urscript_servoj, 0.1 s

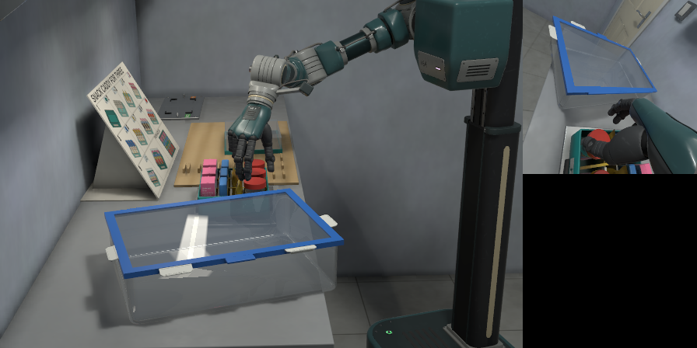R joints 67 5 -66 72 53 -65 13, 617 176 122, 0 1 -100, 68 73 1, 53, tips 44 28 123, 25 100 123, 6 94 128, -10 38 75, -21 38 63. Torso joints 684. Base. Camera 1013 1654 644, -25 -91 -33, -96 27 -2
servoj([1.1755, 0.0789, -1.1563, 1.2541, 0.9227, -1.1417, 0.2313])
rq_move(113)
set_thumb([0.044, 0.028, 0.123])
set_index([0.025, 0.100, 0.123])
set_middle([0.006, 0.094, 0.128])
set_ring([-0.010, 0.038, 0.075])
set_little([-0.021, 0.038, 0.063])
set_torso([0.684])
set_base([0.000, 0.000, 0.0000])

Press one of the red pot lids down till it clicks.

rq_move(157)
set_thumb([0.064, 0.097, 0.079])
set_index([0.026, 0.141, 0.099])
set_middle([0.004, 0.151, 0.105])
set_ring([-0.017, 0.133, 0.108])
set_little([-0.038, 0.103, 0.100])
